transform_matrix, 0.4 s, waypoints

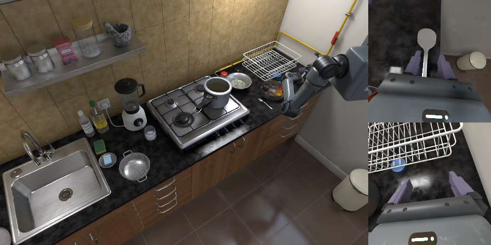R 601 -62 973, 66 31 -68, 42 -91 0, 94. L 393 30 950, 27 -66 -70, -93 -38 0, 44. Base. Camera -941 1120 2197, 65 -6 -76, -11 -99 -1
right matrix: 0.618 0.425 0.661 0.601 0.290 -0.905 0.311 -0.062 0.730 -0.001 -0.683 0.973; gripper: 0.094
left matrix: 0.265 -0.926 0.268 0.393 -0.645 -0.377 -0.664 0.030 0.716 0.003 -0.698 0.950; gripper: 0.044
base: 0.000 0.000 0.000

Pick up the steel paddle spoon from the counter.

right matrix: 0.618 0.425 0.661 0.601 0.290 -0.905 0.310 -0.062 0.730 0.000 -0.683 0.973
left matrix: 0.314 -0.893 0.322 0.405 -0.620 -0.450 -0.643 0.018 0.719 0.002 -0.695 0.879
